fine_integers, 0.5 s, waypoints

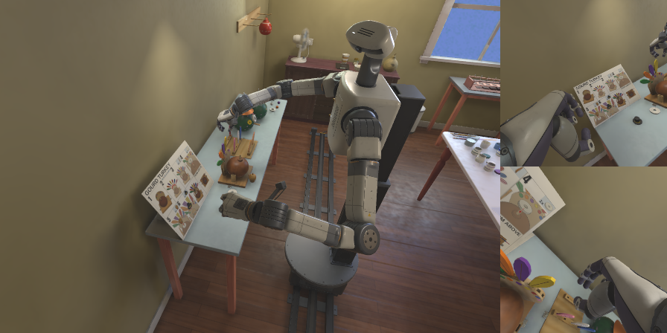R 638 -181 954, 0 -30 -95, 99 -11 3, 23, tips 15 28 124, 23 66 125, 6 65 125, -10 41 64, -22 39 58. L 470 441 1027, 22 -41 -88, -91 25 -34, 13, tips 17 -27 106, 18 -66 108, 7 -44 74, -10 -41 66, -21 -39 60. Base. Camera 349 1047 1708, 9 -77 -63, -99 -15 4
63797,-18075,95381,21627,19313,-3037,2264,1495,2774,12381,2338,6552,12502,618,6523,12536,-1037,4090,6385,-2180,3940,5824,47029,44100,102663,17412,-24272,7349,1265,1734,-2746,10637,1756,-6632,10773,661,-4390,7389,-960,-4056,6614,-2108,-3924,5990,0,0,0

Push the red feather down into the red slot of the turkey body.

66600,-36404,89077,20929,18916,-4251,2265,1497,2736,12385,2389,6593,12507,617,6604,12448,-1035,3987,6566,-2150,3945,5832,47036,44106,102637,17416,-24276,7335,1283,1727,-2743,10629,1757,-6633,10768,662,-4392,7401,-961,-4055,6616,-2178,-3899,5916,1,9,1
